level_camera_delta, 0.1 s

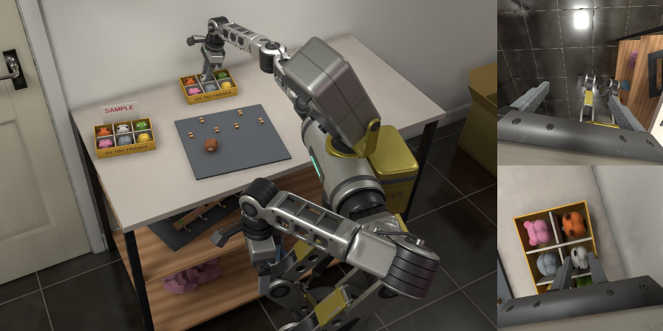R -143 1182 1711, -24 97 -3, -33 -5 94, 29. L 28 961 696, 0 100 0, -21 0 98, 110. Base. Camera 2028, 1 69 72, 100 -1 0

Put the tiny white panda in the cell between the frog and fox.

R500506500500500500499 L500500500 B500500500
